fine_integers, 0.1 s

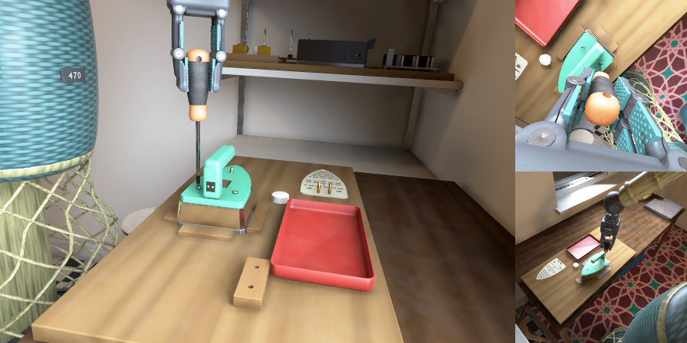R 542 -113 244, -1 1 -100, -81 -59 1, 31. Camera 798 -593 280, -29 90 -31, 94 32 5
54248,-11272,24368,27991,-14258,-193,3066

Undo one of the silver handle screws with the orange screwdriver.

54277,-11190,24445,23594,-20702,-84,2108
